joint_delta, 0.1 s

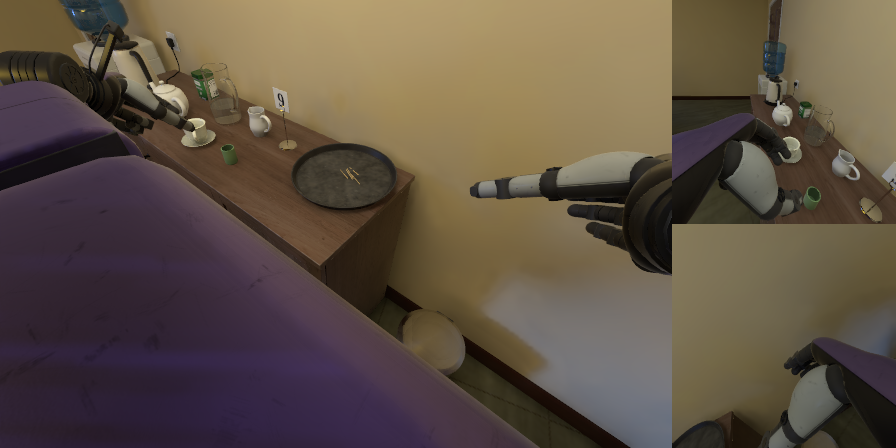R joints 85 21 -70 138 38 -110 154, 612 38 1136, 39 69 -61, 81 -58 -14, 168, tips 26 -18 216, 37 182 218, 7 183 219, -22 184 213, -49 181 180. L joints 3 31 70 136 29 -109 60, 411 902 1056, 67 -2 -74, -3 -100 0, 70, tips 26 -33 218, 41 -130 219, 11 -130 219, -17 -70 115, -37 -68 104. Torso joints 405. Camera 120 52 1441, 52 45 -73, 65 -76 -1

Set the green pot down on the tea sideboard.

done
